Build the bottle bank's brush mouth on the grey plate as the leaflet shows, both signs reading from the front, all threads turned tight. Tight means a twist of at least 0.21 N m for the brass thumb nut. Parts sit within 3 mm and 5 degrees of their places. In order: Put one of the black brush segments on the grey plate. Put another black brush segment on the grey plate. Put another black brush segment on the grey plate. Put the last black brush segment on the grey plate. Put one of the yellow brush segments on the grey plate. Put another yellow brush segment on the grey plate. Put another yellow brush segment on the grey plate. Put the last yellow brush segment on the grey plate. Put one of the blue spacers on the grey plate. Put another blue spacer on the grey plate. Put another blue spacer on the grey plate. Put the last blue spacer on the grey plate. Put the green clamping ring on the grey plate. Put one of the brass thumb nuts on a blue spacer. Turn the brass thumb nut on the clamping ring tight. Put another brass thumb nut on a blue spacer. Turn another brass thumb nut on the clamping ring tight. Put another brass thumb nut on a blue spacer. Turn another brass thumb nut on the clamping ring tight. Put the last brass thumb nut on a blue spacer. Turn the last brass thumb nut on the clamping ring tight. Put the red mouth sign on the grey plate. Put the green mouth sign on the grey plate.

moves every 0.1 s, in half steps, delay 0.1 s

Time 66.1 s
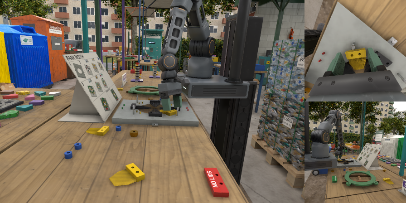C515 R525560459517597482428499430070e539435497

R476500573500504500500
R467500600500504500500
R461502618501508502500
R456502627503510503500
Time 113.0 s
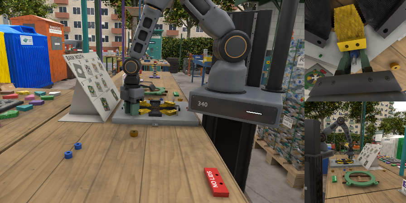C515 R482566452500600500570500428027e519439450

R502466499500500500509
R499448493
R491440484500498500500
R476458460500494500500
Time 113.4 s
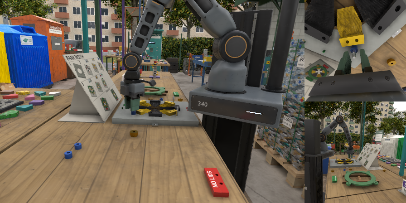C515 R482557451500600500570500428030e526433448

R461486433500488500500
R448500405499480498500
R439500389500474500500
R436500381500466500500
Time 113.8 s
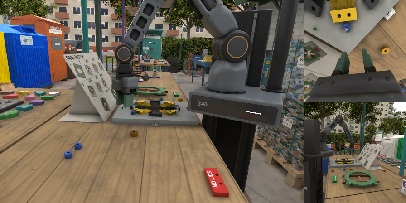C515 R471554431500600501579500439036e522436438

R434500380500462500500
R433500381500462500500
R434500383498466501500
R440508393498474501500
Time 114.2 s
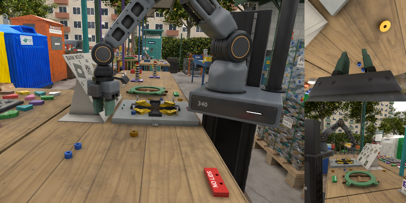C515 R458554408501600501592500461036e516447425

R449520409498482501500
R465538438498488501500
R480550464
R491542487
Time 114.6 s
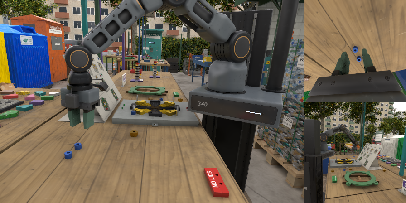C515 R449560391500600501596500472036e511460418

R497526497
R498512501
R498506501
hold
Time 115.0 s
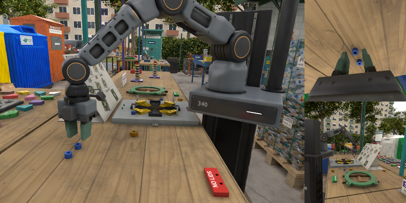C515 R448565390500600501596500472036e510462417

hold
hold
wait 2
R500508500
R501516502
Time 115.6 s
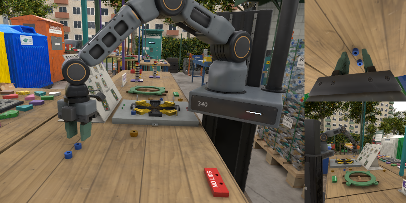C515 R448566390500600500596500472036e509463417

R500526503
R500530503
R498524501
R500516500
